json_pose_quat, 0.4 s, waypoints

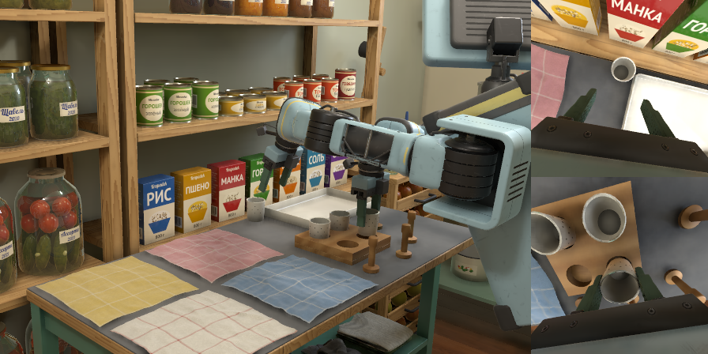R 424 -9 77, 0 1 -100, 2 -100 -1, 54. L 716 35 121, 34 0 -94, 1 -100 0, 78. Base. Camera -385 1317 575, 64 -73 -25, -74 -67 3
{"right": {"position": [0.424, -0.009, 0.077], "rotation": [0.004, -1.000, -0.011, 0.000], "gripper": 0.054}, "left": {"position": [0.716, 0.035, 0.121], "rotation": [0.001, -0.985, -0.006, -0.173], "gripper": 0.078}, "base": [0.000, 0.000, 0.000]}

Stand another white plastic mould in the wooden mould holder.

{"right": {"position": [0.424, -0.009, 0.070], "rotation": [0.004, -1.000, -0.010, 0.000], "gripper": 0.052}, "left": {"position": [0.716, 0.035, 0.120]}}
